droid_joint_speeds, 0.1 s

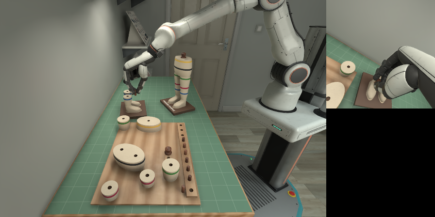R joints 24 27 89 -10 27 -2, 735 -285 160, 6 -2 -100, 89 -45 6, 0, tips 21 56 175, 34 76 178, 8 73 176, -14 61 79, -31 60 72. Torso joints 531. Base. Camera 911 464 492, -34 -79 -50, -92 39 1

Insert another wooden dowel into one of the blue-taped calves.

[0.16, 0.37, -0.57, 0.24, 0.19, -0.48, 1.00, 0.000, 0.000, 0.000, 0.000, 0.000, 0.000, 0.000, 0.000, 0.000, 0.000, 0.000, 0.000, 0.000, 0.000, 0.000, 0.000, 0.000, 0.000, 0.00]
